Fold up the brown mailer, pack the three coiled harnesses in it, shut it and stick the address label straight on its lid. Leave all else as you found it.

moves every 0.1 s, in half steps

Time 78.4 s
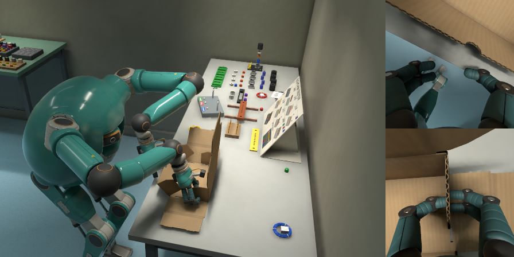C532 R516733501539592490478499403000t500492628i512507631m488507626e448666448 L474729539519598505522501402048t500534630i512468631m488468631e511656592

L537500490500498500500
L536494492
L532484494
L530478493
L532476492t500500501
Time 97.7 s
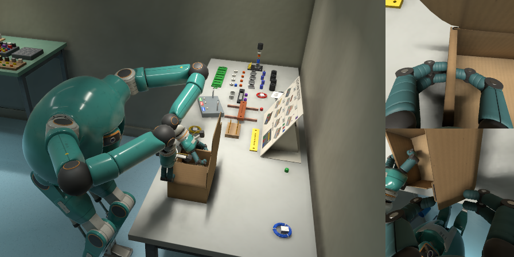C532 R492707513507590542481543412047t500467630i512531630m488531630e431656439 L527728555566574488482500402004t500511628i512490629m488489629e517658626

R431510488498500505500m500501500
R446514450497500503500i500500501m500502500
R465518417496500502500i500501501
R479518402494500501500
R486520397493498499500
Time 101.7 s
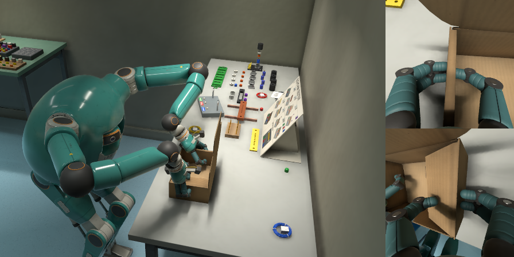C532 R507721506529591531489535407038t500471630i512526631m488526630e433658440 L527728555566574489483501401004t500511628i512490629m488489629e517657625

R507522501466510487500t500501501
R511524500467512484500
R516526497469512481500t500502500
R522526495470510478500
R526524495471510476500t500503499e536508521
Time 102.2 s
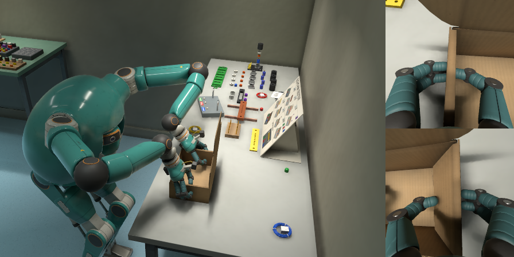C532 R510726505545589500484509402038t500471631i512526631m488526630e442658445 L527728555567574489483501401004t500511628i512490629m488490629e517657625

R526520495475512474500
R524514494480510476500t500503499
R519512494485508481500
R514508496t500502499m500499501
hold
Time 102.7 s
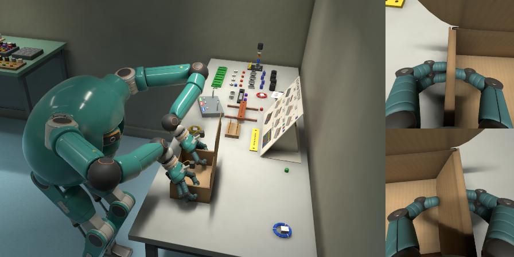C532 R515729504560578483477497403036t500473630i512526631m488527631e449661449 L527728555567574489484501401004t500511628i512490629m488490629e517657625

R504502498499500498500
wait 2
Rm500499499
Rt500501499
R503504497m500498499
R503506497
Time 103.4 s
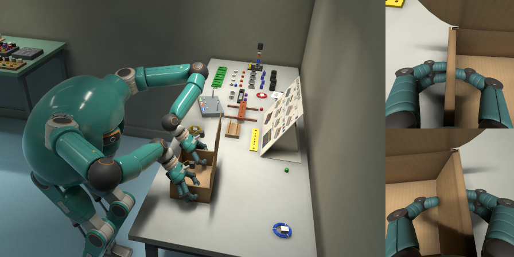C532 R515729504561577483477497403036t500473629i512526631m488526630e449662449 L527728555567574489484501401004t500511628i512490629m488490629e517657625

hold
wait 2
Rt500500501i500495499m500500501
Rt500499501i500495500
R505504496501498502500i500495500
Rt500503499i500499499m500497499
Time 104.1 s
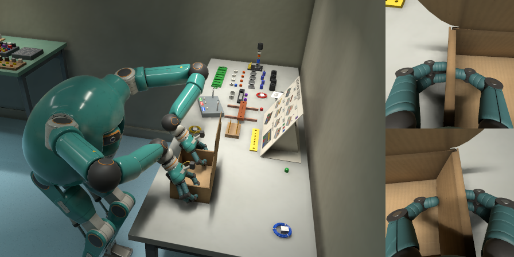C532 R515729503561578483477497403035t500472630i512523631m488526631e448662449 L527728555567574489484501401004t500511628i512490629m488490629e517657625

R505502496t500509496i500495497m500493497
R505502496t500515493i500492496m500489495
R506504495500498500500t500514494i500491496m500490496
Rt500511496i500490497m500490496
R505502498t500509497
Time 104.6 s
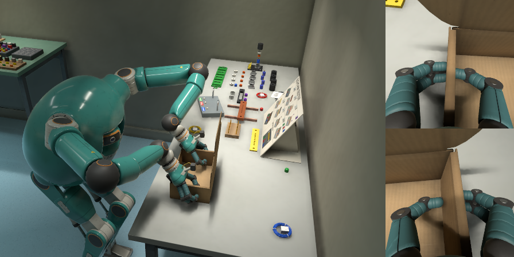C532 R516730502561578484478497402021t500481626i512519628m488520629e447662448 L527728555567574489484501401004t500511628i512490629m488490629e517657625

R505502498500498500500t500509497i500490497m500490497
R505502498t500508497i500490497m500490497
Rt500508497i500490497m500490497
R504500500500496500500t500508497i500490497m500491497
R504500500504494498500t500508497m500491497
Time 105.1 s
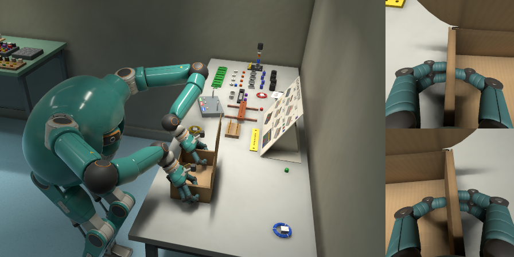C532 R516730501561578485479497402011t500487626i512514628m488515628e446662447 L527728555567574490484501401004t500511628i512490629m488490629e517657625

R503500501508494499500t500508497i500491498m500491497
R503498501508492499500t500509496i500490497m500490497
R502498499508490499500i500489496m500489496
R502498499510490498500t500510495i500489496
R502500499508492499500t500510494i500489496m500489495
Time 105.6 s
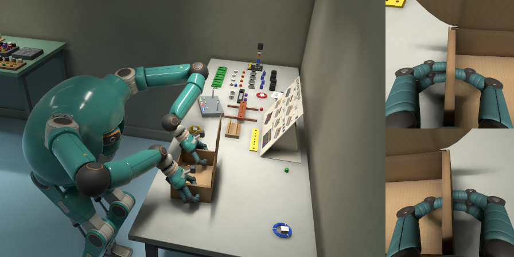C532 R516729501563578495486505401005t500489627i512511629m488511629e441662443 L527728555567574490484501401004t500511628i512489629m488490629e517657625

R503500501506494499500t500510495m500490496
Rt500510494i500490496
hold
R503500501502500499500m500490495
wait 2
R503502503500500500500
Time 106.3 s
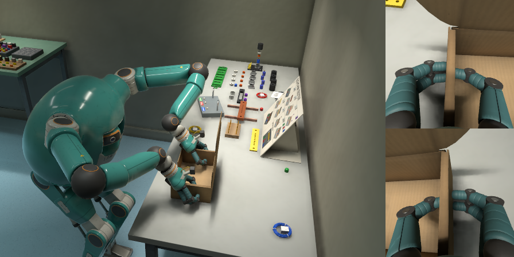C532 R516729501563577498488508401005t500489628i512510630m488511629e439662442 L527728555567574490484501401004t500511628i512489629m488490629e517657625

R504508500494506501500
R504514500487510500500
R502522499486510498500
R502530499489508496500
R501538497495506494500
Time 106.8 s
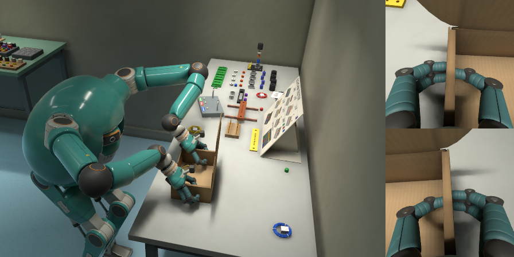C532 R517730501565575488483499402004t500488628i512510629m488510629e443663445 L527728555567574490484501401004t500511628i512489629m488490629e517657625

R502542499496506491500
R502540499
R502536499494504492500
hold
R502534499
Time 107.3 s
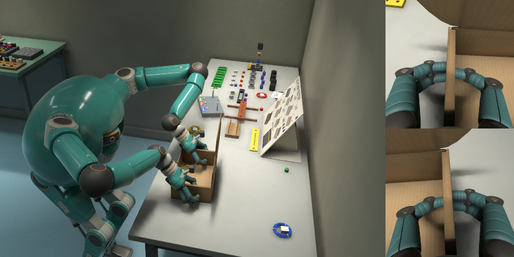C532 R517730501565575488482499402004t500488628i512510629m488510629e444664445 L527728555567574490484501401004t500511628i512489629m488489629e517658625

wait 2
R502530499t500506497i500495498m500495498
R502526499t500500499i500499500m500499500
R502522499t500498500i500501500m500501500
R502516499t500497500i500503500m500503500
R500512500496504491500t500496500i500504500m500504500
R500506500t500492500i500509500m500509500
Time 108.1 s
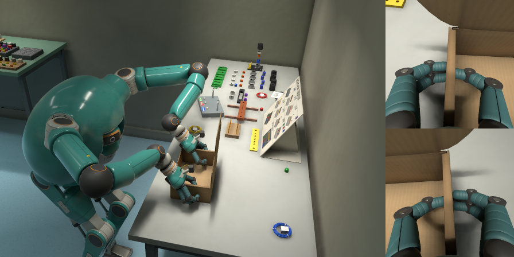C532 R516729501566574487482499402012t500484628i512513629m488513629e444664445 L527728555567574490484501401004t500511628i512489629m488489629e517658625

R497492499501500497500t500485502i500517501m500517501
R493474499505496502500t500484501i500517501m500517501
R490450498510494507500t500488501i500513501m500513502
R488436497514490511500
R488430492518486510500
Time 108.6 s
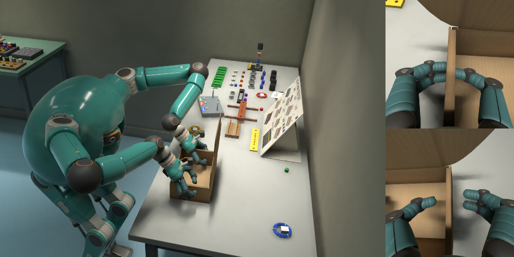C532 R513718501561579498488507401047t500467630i512531630m488531631e437657442 L527728555567574489483501401004t500511628i512490629m488489629e517657625

R492434486520482504500m500501500
R500440476520480495500
R507448468520480486500
R509454463520480482500
R511458462520482480500
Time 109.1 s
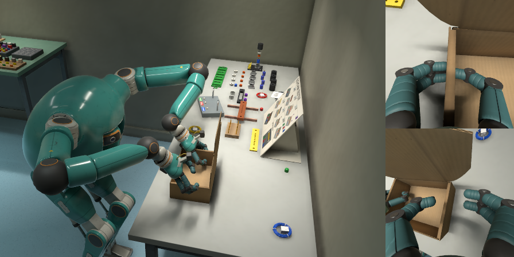C532 R514702494566571524507525404048t500467630i512532630m488532631e418652435 L527728555567574489483501401004t500511628i512490629m488489629e517657625

R517458464517482479500
R525462464517482479500
R544468471514484478500
R559476480508488479500e519506502
R559484489503490483500
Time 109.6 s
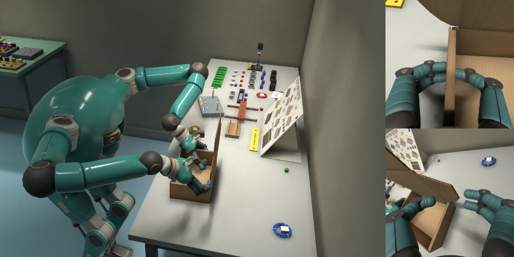C532 R524693487574553541526534410048t500467630i512532630m488532631e412653433 L527728555567574489483501401004t500511628i512490629m488489629e517658625

R546492495501494488500
R525498497502496495500
hold
R502502499
R502504499
R503504501
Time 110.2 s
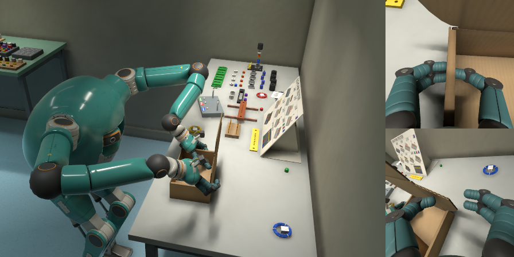C532 R529692487575550544530534411048t500467630i512532630m488532631e416655434 L527728555567574489483501401004t500511628i512490629m488489629e517658625

R504504514
R503502527500502500500
R495502537
R485500540
R469502529
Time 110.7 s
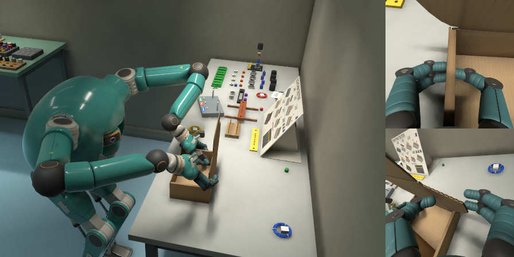C532 R527692494575550543529533410048t500467630i512532630m488532631e417654435 L527728555567574489483501401004t500511628i512490629m488489629e517658625

R455502518
R452506520
R456508529m500498500
R467506539
R480502548m500496499
